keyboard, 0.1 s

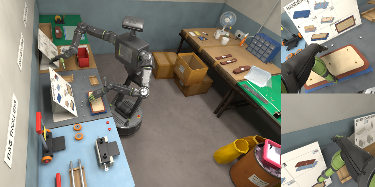R -607 1089 1343, -22 82 -53, -92 1 39, 96, tips 15 -31 112, 21 125 112, 4 125 113, -12 125 109, -29 121 88. L -231 1258 1166, -14 97 21, 91 4 40, 96, tips 15 19 120, 21 -108 123, 4 -113 122, -13 -113 118, -28 -110 98. Base. Camera 1332, 10 70 71, 99 -15 0

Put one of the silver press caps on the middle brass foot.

L> d1 r5
